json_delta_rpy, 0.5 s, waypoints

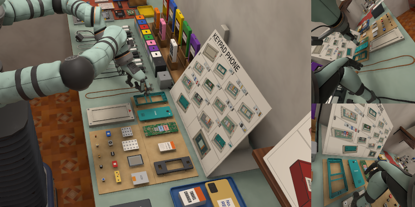R 613 -131 86, 1 1 -100, 57 -82 0, 37, tips 13 6 95, 12 73 96, 5 37 62. L 547 40 73, 0 0 -100, -60 80 0, 81, tips 13 10 103, 18 -89 104, 3 -90 105. Base. Camera 396 -1106 922, 21 71 -67, 97 -25 4

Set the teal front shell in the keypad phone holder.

{"right": {"position": {"x": 39.7, "y": 19.9, "z": -34.6}, "rotation": {"roll": 0.5, "pitch": -0.7, "yaw": -21.3}, "grip": 0.46, "thumb": {"thumb_x": -0.5, "thumb_y": -0.1, "thumb_z": -0.5}, "index": {"index_x": -0.2, "index_y": -0.3, "index_z": -0.3}, "middle": {"middle_x": 0.0, "middle_y": 0.3, "middle_z": 0.5}}, "left": {"position": {"x": 0.4, "y": -3.2, "z": -2.8}, "rotation": {"roll": 0.1, "pitch": -0.2, "yaw": -2.2}}, "base": {"forward": 0.0, "left": -0.1, "turn_left": 0.0}}
